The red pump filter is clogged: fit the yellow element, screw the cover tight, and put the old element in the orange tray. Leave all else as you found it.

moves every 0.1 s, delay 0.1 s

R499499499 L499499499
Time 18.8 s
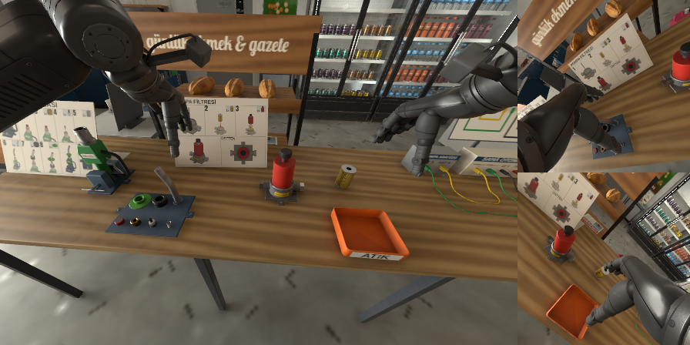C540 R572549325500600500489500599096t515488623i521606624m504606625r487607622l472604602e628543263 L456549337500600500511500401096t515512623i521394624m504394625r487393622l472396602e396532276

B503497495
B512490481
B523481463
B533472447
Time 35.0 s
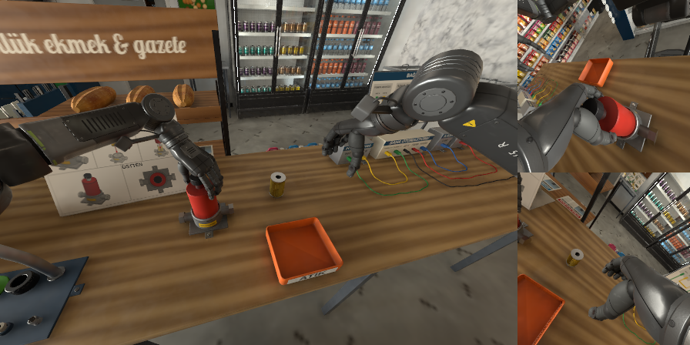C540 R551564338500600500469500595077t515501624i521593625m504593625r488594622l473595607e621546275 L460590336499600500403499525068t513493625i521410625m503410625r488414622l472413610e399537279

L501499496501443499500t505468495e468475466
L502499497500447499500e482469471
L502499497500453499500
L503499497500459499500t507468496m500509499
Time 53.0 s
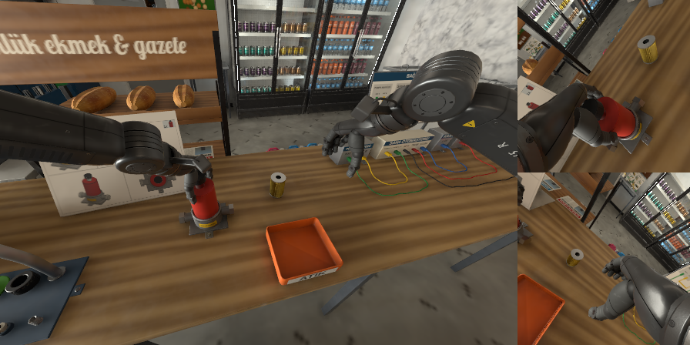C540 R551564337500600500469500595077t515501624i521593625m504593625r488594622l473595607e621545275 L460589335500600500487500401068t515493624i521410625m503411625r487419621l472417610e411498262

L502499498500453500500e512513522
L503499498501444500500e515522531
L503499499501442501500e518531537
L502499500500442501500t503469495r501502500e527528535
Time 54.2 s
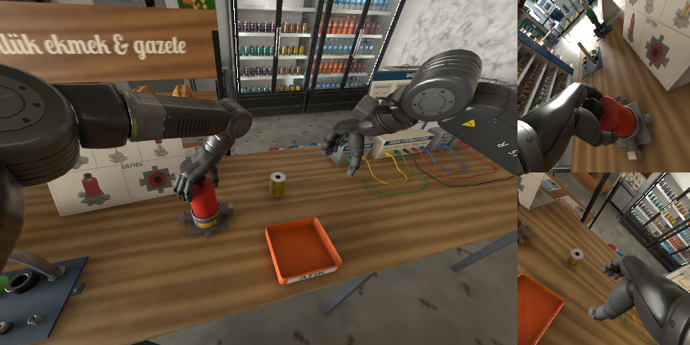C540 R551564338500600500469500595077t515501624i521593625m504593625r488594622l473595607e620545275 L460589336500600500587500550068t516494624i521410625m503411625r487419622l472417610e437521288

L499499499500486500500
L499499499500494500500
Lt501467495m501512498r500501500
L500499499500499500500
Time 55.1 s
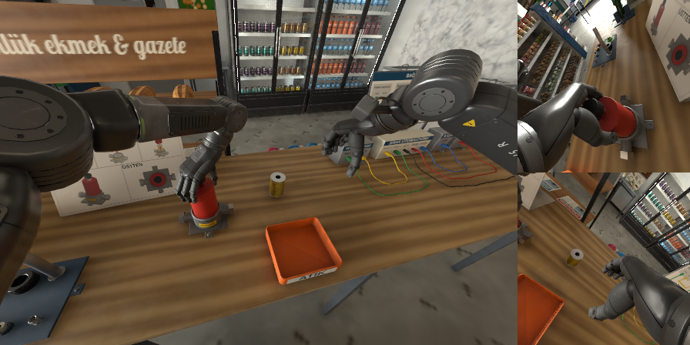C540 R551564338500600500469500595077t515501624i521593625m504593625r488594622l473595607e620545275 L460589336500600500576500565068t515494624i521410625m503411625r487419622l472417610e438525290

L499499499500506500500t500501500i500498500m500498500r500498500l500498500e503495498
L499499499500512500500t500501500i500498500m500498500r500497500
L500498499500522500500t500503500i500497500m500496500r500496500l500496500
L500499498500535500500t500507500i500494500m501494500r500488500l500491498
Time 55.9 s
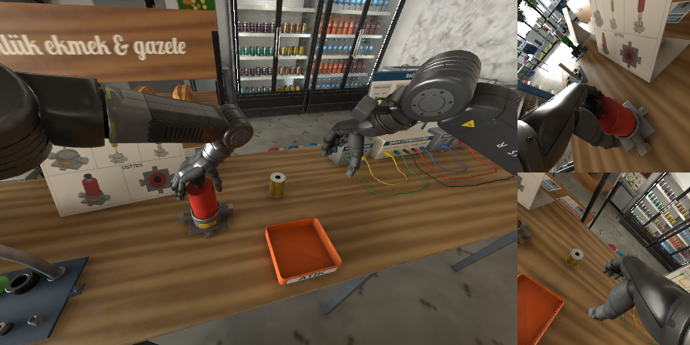C540 R551564338500600500469500595077t515501624i521593625m504593625r488594622l473595607e620546275 L460589336500600500600500498086t515503624i521402625m504403626r487404622l472406608e431516285

L500500498500557500500
L499498498500556500500
L499498497500556499500e451503477
L499499497500556499500
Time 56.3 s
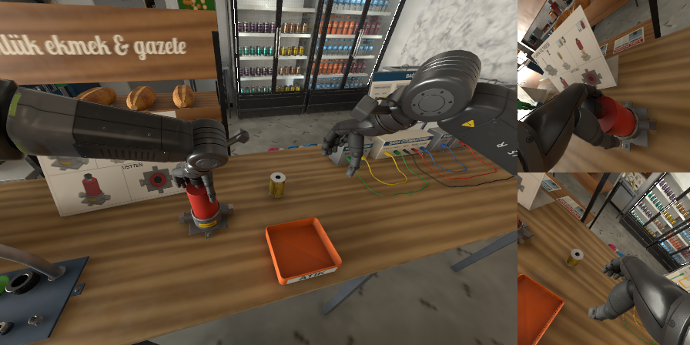C540 R551564338500600500469500595077t515501624i521593625m504593625r488594622l473595607e620546275 L460589336499600500559500419084t515503624i521404625m504404626r487404622l473407608e408515276

L499499498500557499500e452516476
L498499498500552499500
L498499499500547499500
L498500499500543499500e475519487
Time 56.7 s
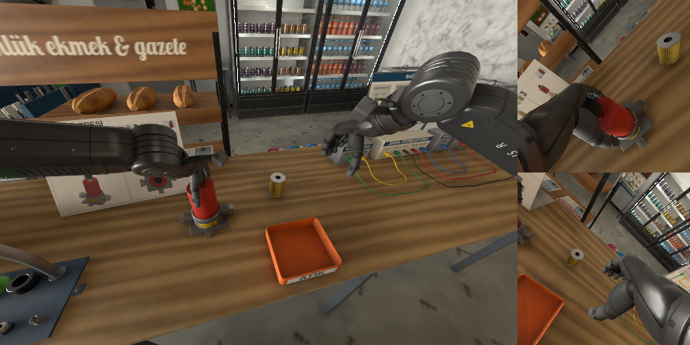C540 R551564338500600500469500595077t515501624i521593625m504593625r488594622l473595607e621546276 L461589335500600500493500400084t515503624i521404625m504404626r487404622l473407608e395520269

L498500500500540499500
L498499500500538499500
L498499500500537499500
L497499500500539500500
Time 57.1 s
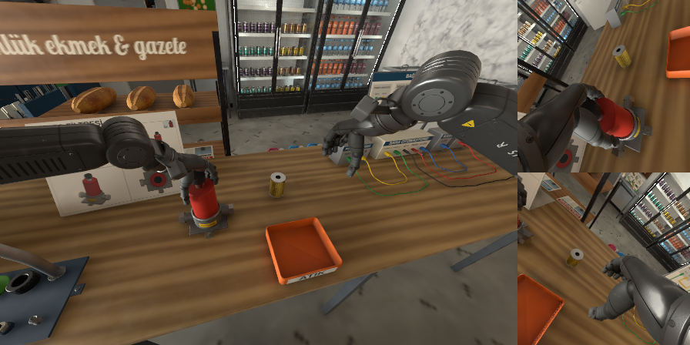C540 R551564338500600500469500595077t515501624i521593625m504593625r488594622l473595607e621546276 L460589335500600500438500421084t515503625i521404625m504404626r487404622l473407608e387529265

L498500499500541500500
L499500499500544500500
L499500500500550500500
L499499500500556500500e532517532
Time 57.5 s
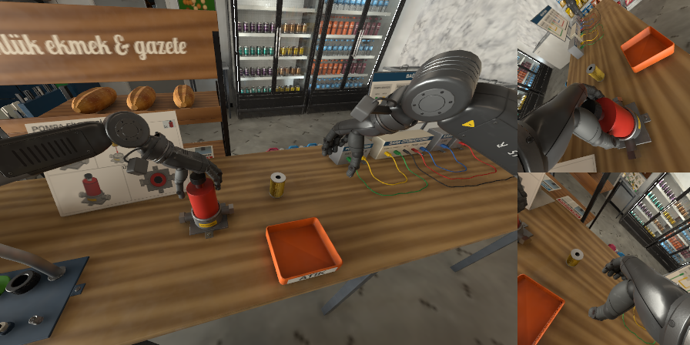C540 R551564338500600500469500595077t515501624i521593625m504593625r488594622l473595607e621546276 L460589335500600500403500477084t515503625i521404625m504404626r487404622l473407608e390543273

L499499500500557500500
L500499500500557500500e549506534
L500499500500557500500
L500499500500553501500e554498525
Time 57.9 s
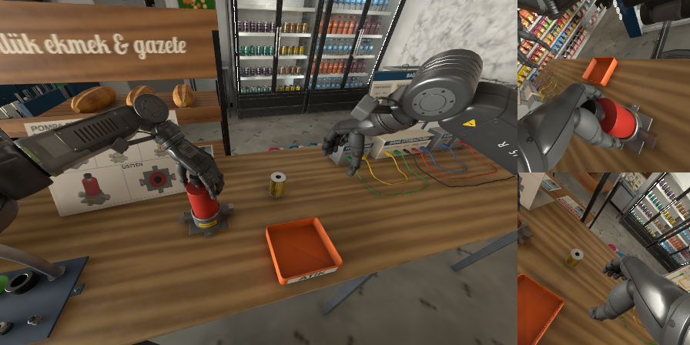C540 R551564338500600500469500595077t515501624i521593625m504593625r488594622l473595607e621545275 L459589335501600500412501547084t515503625i521404625m504404626r487404622l473407608e402546283

L499499500500544501500
L499499500501536502500e538489512
L499500500501531502500e534478506
L499498500501528501500e534469503
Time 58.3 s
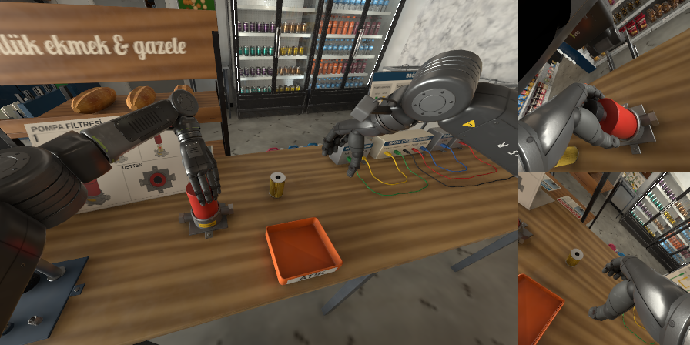C540 R551564338500600500469500595077t515501624i521593625m504593625r488594622l473595607e620546275 L459589336501600499459501591084t515503625i521404625m504404626r487404622l473407608e420545292

L498498499500522501500e530473501
L498498499501514501500
L499499499501508501500e510494500
L498499499500503500500
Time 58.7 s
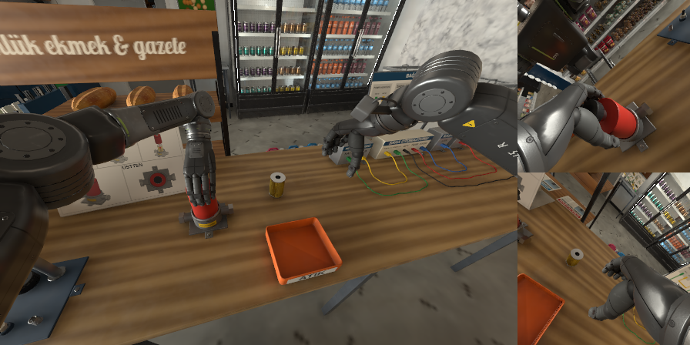C540 R551564338500600500469500595077t515501624i521593625m504593625r488594622l473595607e620546275 L459589336500600500490500599084t515503625i521404625m504404626r487404622l473407608e430534292

L499499499
hold
hold
L499499499500499500500t500496500i500506500m500505500r501504500l500506502
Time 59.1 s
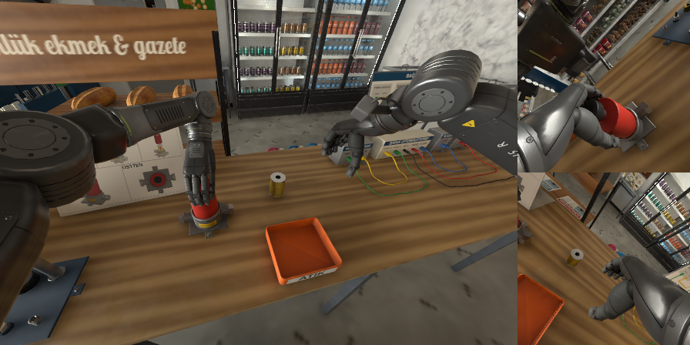C540 R551564338500600500469500595077t515501624i521593625m504593625r488594622l473595607e620546275 L459589336500600500492500600084t515503625i521404625m504404626r487404622l473407608e432534292

L499499499500498500500t500490500i500511500m500510500r501510500
L499499499500495500500t500489500i500512500m500512500r500511500l500505501
L499499498501489500500t500491500i500501500m500505500r500504500l499501499
L499500498501471500500t501495500i500504500m500501499r500504500l499499499e474507496
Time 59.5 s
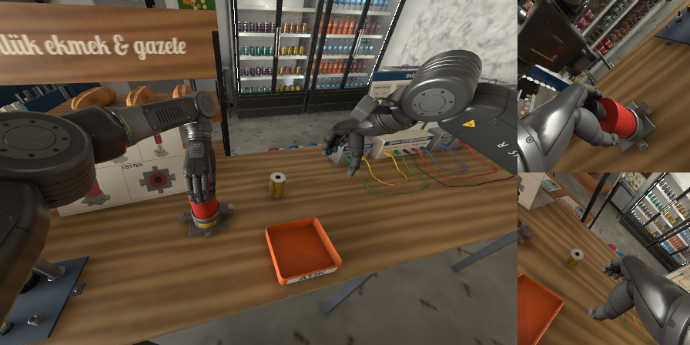C540 R551564338500600500469500595077t515501624i521593625m504593625r488594622l473595607e620546275 L459589336500600499489501599071t515497624i521411625m504411626r488412622l473415610e431534292

L499500498500453500500t501481500i499511500m500504499l499497498
L498500498500443499500t502468497i499518499m500508499
L499499497500443499500t502466496i499519499m500509499e440509477
L499499497500443500500t503466495i499521499m500512499r500502500l499498498
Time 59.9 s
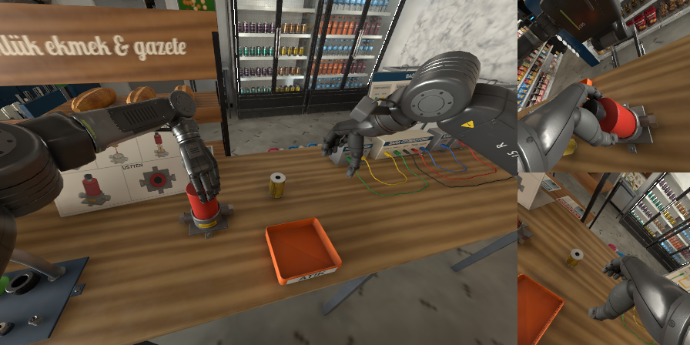C540 R551564338500600500469500595077t515501624i521593625m504593625r488594622l473595607e620546275 L459589336500600500436500577069t514495625i521411625m504411625r488416622l474417611e416536288

L500499497500442500500t504466495l499499498
L500499497501442500500r500504499e456484463
L500499497501442499500m501512499r500504499
L500499497501446499500e481468469
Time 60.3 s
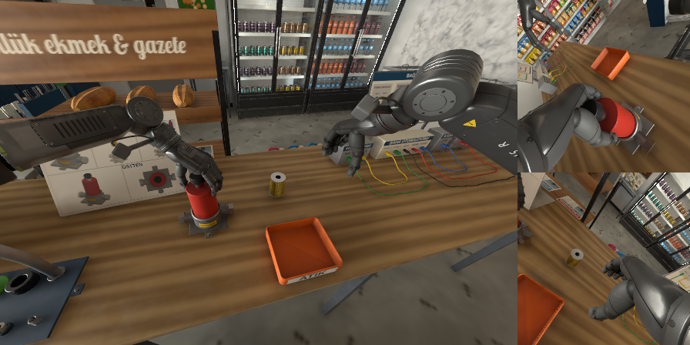C540 R551564338500600500469500595077t515501624i521593625m504593625r488594622l473595607e621545275 L460589335499600500400499495068t514494625i521411625m503411625r487417622l473417609e392532272

L500499497501451500500
L501499497501458500500
L501499497500468500500e518458488
L501499497500473500500
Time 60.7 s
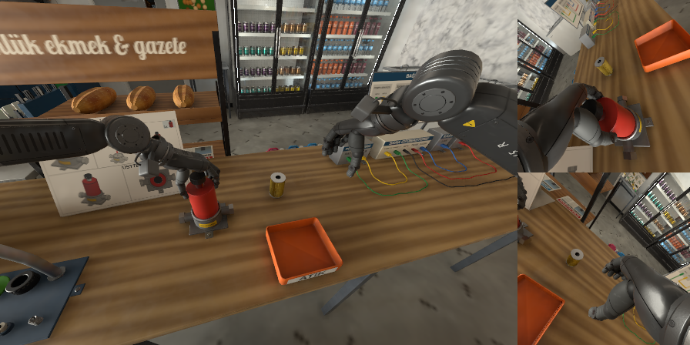C540 R551564338500600500469500595077t515501624i521593625m504593625r488594622l473595607e621546275 L460589336500600500421500439068t514494625i521411625m503410625r487417621l473416609e391520265

L501499497500475501500
L500499497500476501500e535463494
L500499497500475501500e527476497
L500499497500474501500t506467495i500522498r500504500e521484500
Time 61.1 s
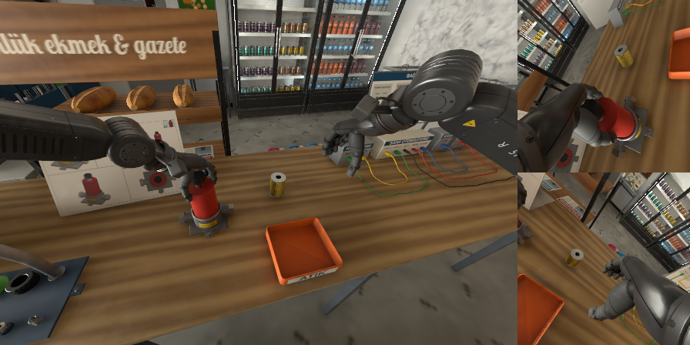C540 R551564338500600500469500595077t515501624i521593625m504593625r488594622l473595607e621545275 L460589335501600500452500412068t513493624i521411625m503410625r487417621l473416609e405501261

L500499497500473501500e520488502
L500499497501473501500e517492504
L501500497500466501500e513501510
L501500498500455501500e512511520
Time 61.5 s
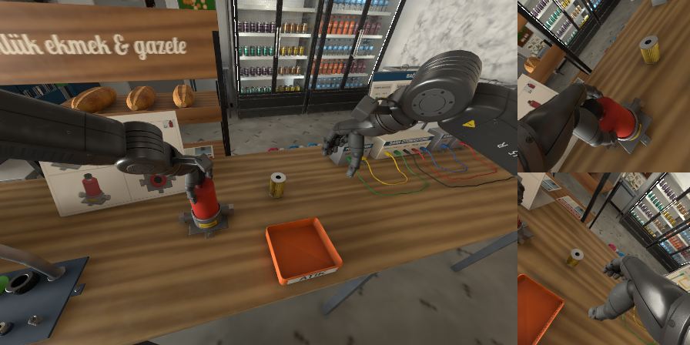C540 R551564338500600500469501595077t515501624i521593625m504593625r488594622l473595607e621546275 L460589336501600500485500401068t515493625i521410625m503410625r487417622l473416609e411498262

L501499498500446501500t503469495m501514498e514522530
L501499499500443501500e517529536
L501499499500442501500e526527535
L501499499500442501500e534523531
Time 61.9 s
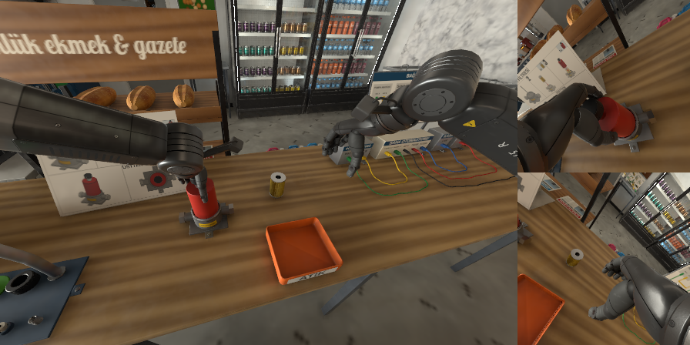C540 R551564338500600500469500595077t515501624i521593625m504593625r488594622l473595607e621546275 L460589336501600500562500422068t516493624i521411625m504410625r487417622l473416609e418508276

L500498499499442501500t502469496m500512499r501504500
L500498499499442500500
L499497499500442500500t501470496i499521499
L499497499500443500500e530521517
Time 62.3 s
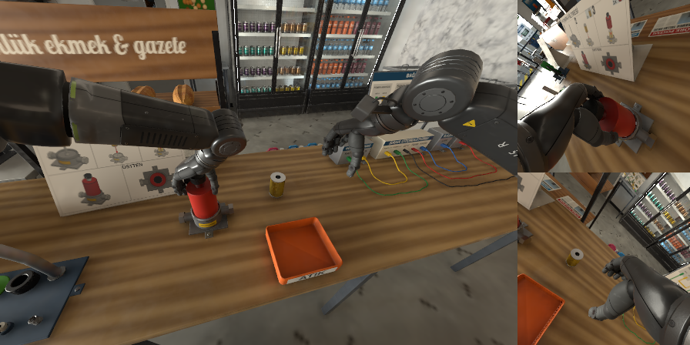C540 R551564338500600500469500595077t515501624i521593625m504593625r488594622l473595607e620545275 L460589336500600500600500494068t517494625i521411625m504411625r488418622l473416609e432516285

L499497499499449500500t500470496i499520499m501511499r500502500
L499496499499459500500
L499496499500472500500
L499496499500484500500t499470496
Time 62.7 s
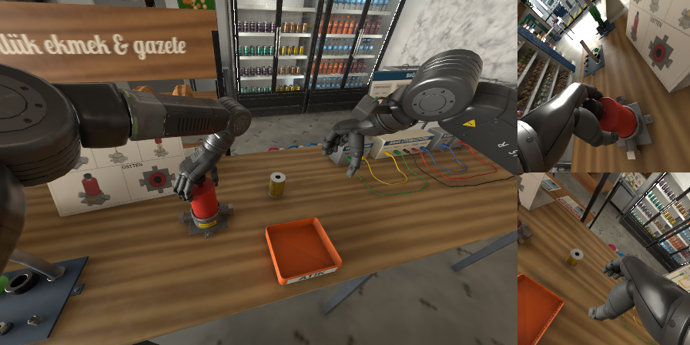C540 R551564338500600500469500595077t515501624i521593625m504593625r488594622l473595607e620545275 L460588336500600500585500553068t517494625i521411625m504411625r487418622l473416609e438522289

L499497498500493500500
hold
L499498499500499500500
L499498499
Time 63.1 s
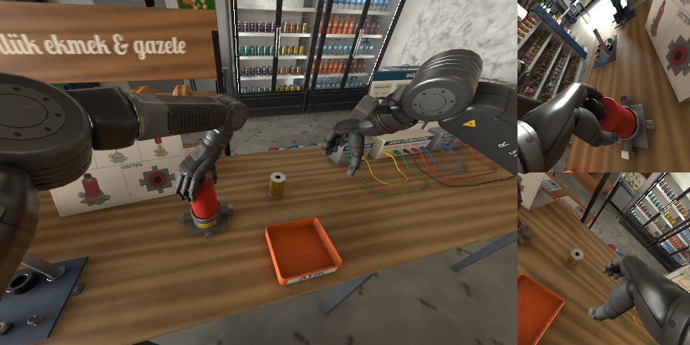C540 R551564338500600500469500595077t515501624i521593625m504593625r488594622l473595607e620545275 L460588336500600500576500565068t516494624i521411625m504411625r487418622l473416609e438524289

hold
L499493499
L499483499
L499473499500502500500e505487494
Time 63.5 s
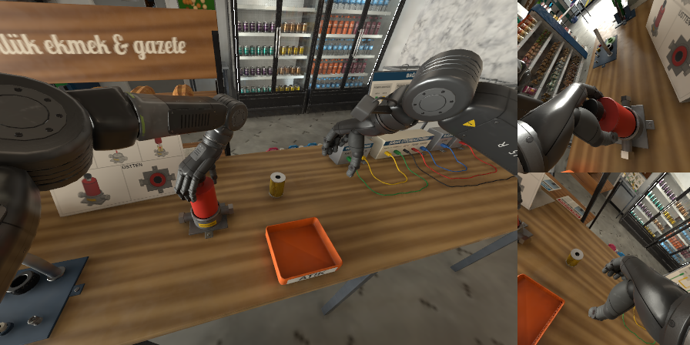C540 R551564338500600500469500595077t515501624i521593625m504593625r488594622l473595607e620545275 L460587336500600499575501566068t516494624i521411625m504411625r487418622l473416609e439524289

L499466498500506500500e509479491
R490500498 L499458498500509500500e514471485
R475502498500498500500 L500451498500511500500e520467481
R458502498500497500500 L497445499500513500500t499469496r501503499e519466477
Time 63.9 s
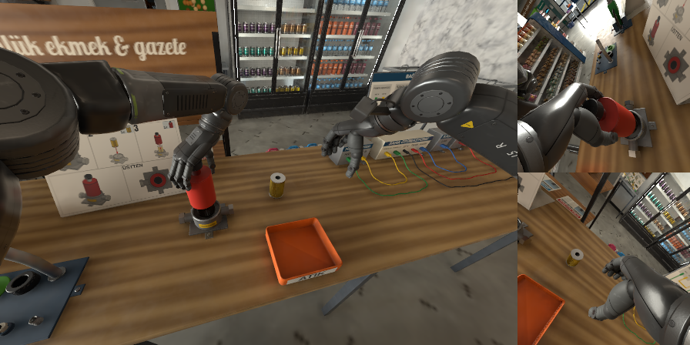C540 R549565338500600500468500595077t515501624i521593625m504593625r488594622l473595607e618545278 L460572336500600499581501559068t516494624i521411625m504411625r487418622l473416609e444512283

R446503498500496500500 L493443497500514500500e516467476
R440505497501495500500 L480456492500511500500e496474479
R438505497501495500500 L462478487e466484485
R438506498500495500500 L448496484t501467496i498520499e448492488
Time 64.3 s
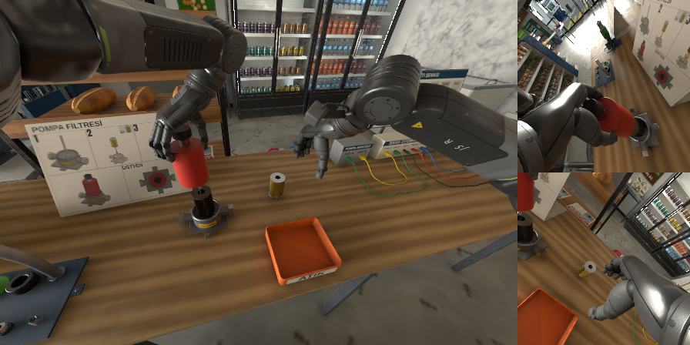C540 R529566337500600500463500593077t515501624i521593625m504593625r488594622l473595607e608543288 L456553335500600500589500545068t514495624i521412625m504411625r488418621l473416609e445502276

R437505498500495500500 L444501483e448493484
R439506497500495500500 L445502481i499521499e455493481
R441504497501495501500 L447502481t502466495i499521498e459495479
R440504497501496501500 L447501481m500511499e461497478
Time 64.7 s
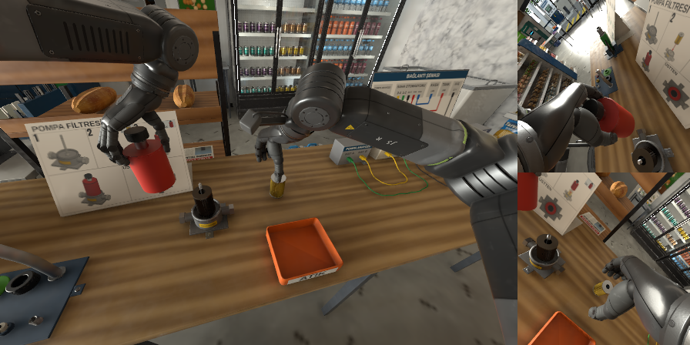C540 R502570337501600499456501590077t515501624i521593625m504593625r488594622l473595607e586541301 L432554328500600500590500544068t514495624i521412625m504411625r488418621l473416609e421497267

R439505497500495501500 L448501483e464500479
R440505498500495500500 L455501485e466505483
R443505498501496500500 L465501488e469510488
R449504497501496501500 L477500491e478509492
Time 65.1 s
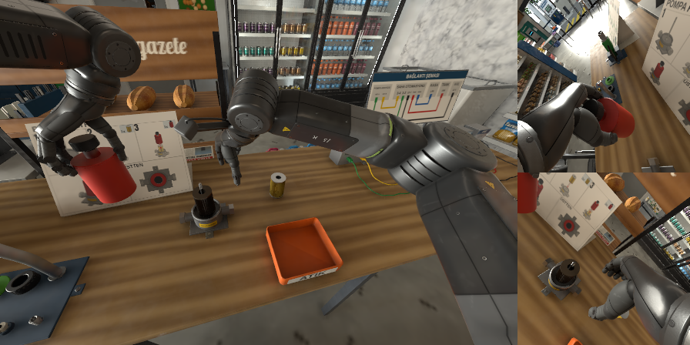C540 R479572336501600499450501587077t515501624i521593625m504593625r488594622l473595607e569540306 L414555322500600500590500544068t514495624i521412625m504412625r488418621l473416609e409498260

R460503498501497501500
R474501499500498501500
R488500499
R496499499 L502497499
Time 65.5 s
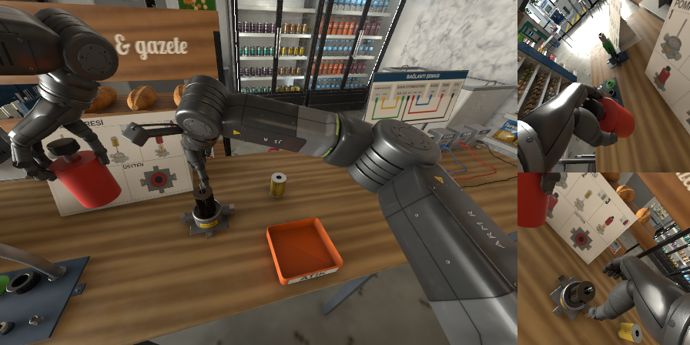C540 R461574336500600499446501584077t515501624i521593625m504593625r488594622l473595607e552540307 L408556320500600500590500544068t514495624i521412625m504412625r488418621l473416609e404500258

R500499499
hold
hold
hold
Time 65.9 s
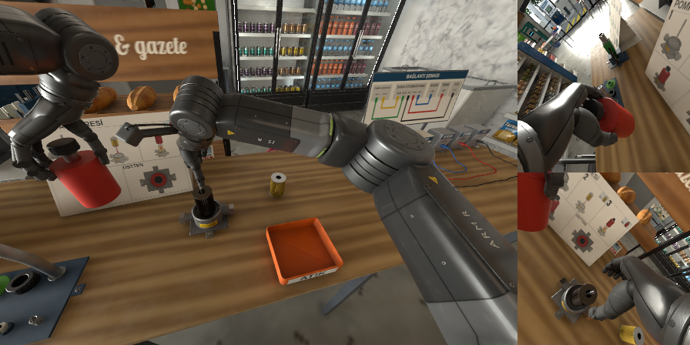C540 R460574336500600500446500584077t515501624i521593625m504593625r488594622l473595607e551540307 L408556320500600500590500544068t514495624i521412625m504412625r488418621l473416609e404500258

Lt503465495
hold
R503499499 L503497499
hold
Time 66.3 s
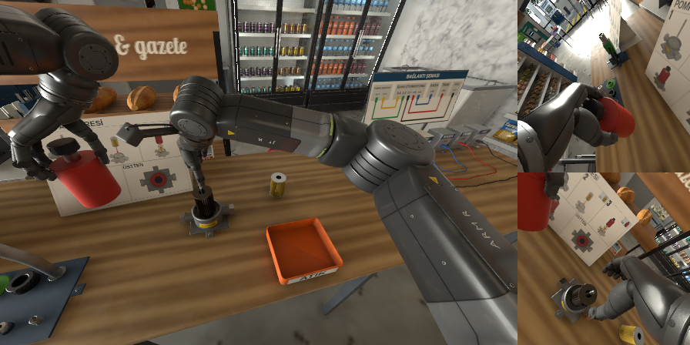C540 R460574336500600500446500584077t515501624i521593625m504593625r488594622l473595607e551540307 L408556320500600500590500544068t515495625i521412625m504412625r488419621l473416609e404500258

R503499499 L503497500
hold
hold
R501513499
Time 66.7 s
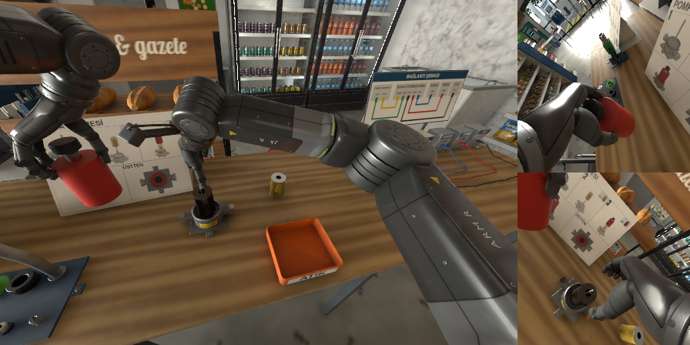C540 R461574336500600500446500584077t515501624i521593625m504593625r488594622l473595607e552540307 L408555320500600500590500544068t515495625i521412625m504412625r488419621l473416609e404500258

R501528499 L501498498
R501537500
R501536500
R501534499
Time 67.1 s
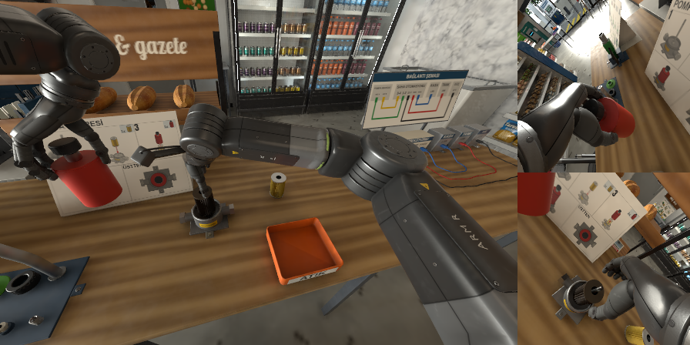C540 R461588336500600499446500584077t515501624i521593625m504593625r488594622l473595607e553547308 L408556320500600500590500544068t515495625i521412625m504412625r488419621l473416609e404500258

R501528498
R501516499
hold
hold
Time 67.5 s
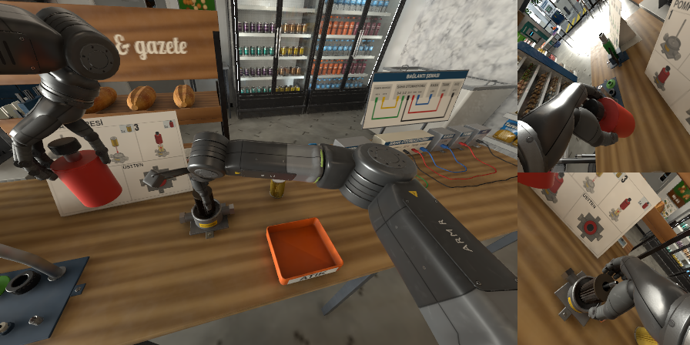C540 R461596336500600500446500584077t515501624i521593625m504593625r488594622l473595607e553551308 L408556320500600500590500544068t515495625i521412625m504412625r488419621l473416609e404500258

hold
R501499499500498500500t500506500i500494500m500494500r500495500l500488502
Rt500511500i500489500m500489500r500489500l500483502
Rt500512500i500488500m500488500r500488500l500484501
Rt500511500i500488500m500488500r500488500l500494500 Lt501465495m501511499r501502500
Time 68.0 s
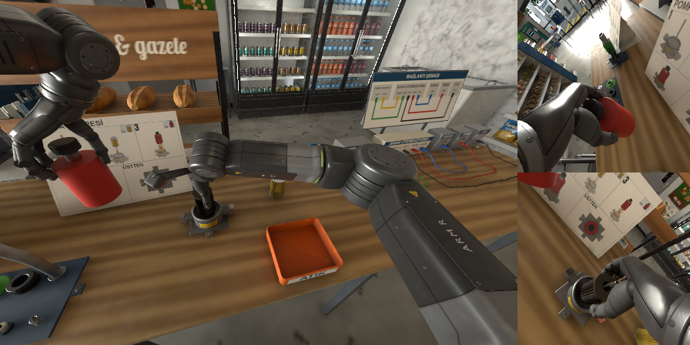C540 R461596336500600499445500583061t515508624i521585625m504585625r488586622l473581609e554551308 L408556320500600500590500544068t515495625i521412625m504412625r488419621l473416609e404500258

Rt500511500i500488500m500488500r500488500l500495500
Rt500505500i500499500m500495500r500495500
Ri500498499m500500499r500497500l500499500
R502497499t501518497i500492498m500497498
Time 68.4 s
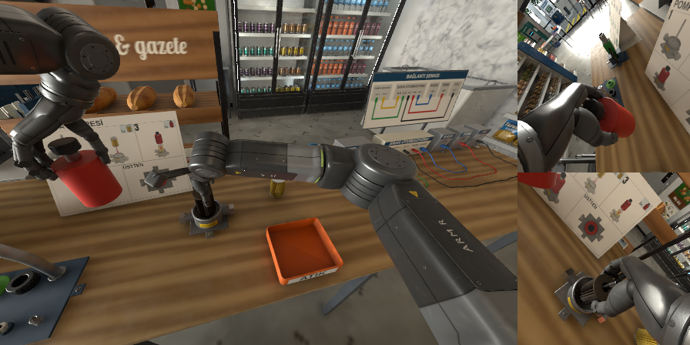C540 R460596336500600500445500583049t515513625i521579626m504577626r488574622l473574609e554551308 L408556320500600500590500544068t515495625i521412625m504412625r488418621l473416609e404500258

R502487499t502530493i499484497m500493498
R501474499t502532492i499482497m500491498
R501459499t502532491i499479496m501488497r500498500l500499500
R501448499m501487497r500497500l500497500
